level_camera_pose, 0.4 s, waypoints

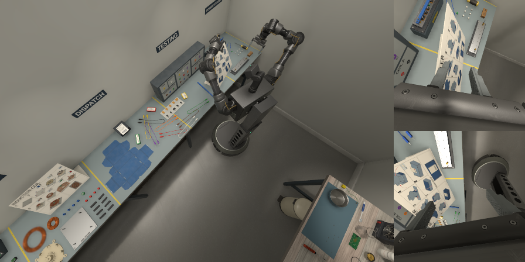R 560 1149 1314, -30 95 -12, 83 19 -52, 110. L 208 1113 1267, 35 82 45, 84 -6 -53, 44. Base. Camera 1512, -2 94 35, 100 2 0
R640787578470595488583519448110 L552778567535582545584494447044 B500500500

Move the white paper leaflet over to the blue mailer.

L549796583552574542583467455044
